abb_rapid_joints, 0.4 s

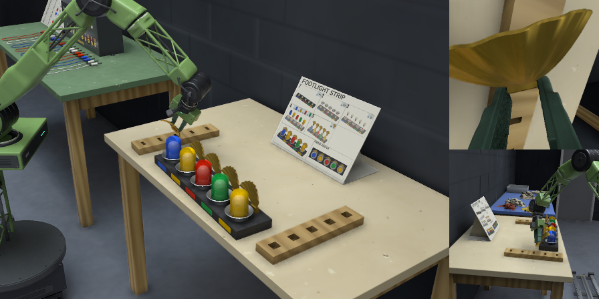R joints 11 41 97 20 71 98, 788 -63 82, -37 39 -84, -77 39 52, 29. Torso joints 547. Base. Camera 989 -2031 959, 0 90 -44, 100 1 0
MoveAbsJ [10.9,41.2,96.7,19.6,70.7,97.6], vmax, fine, tool0;
g_MoveTo 28.6;
Set_torso [546.7];
Set_base [0.0,0.0,0.0];

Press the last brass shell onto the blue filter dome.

MoveAbsJ [9.5,44.6,87.7,-6.6,74.4,130.7], vmax, fine, tool0;
g_MoveTo 0.0;
Set_base [-0.1,0.1,0.0];
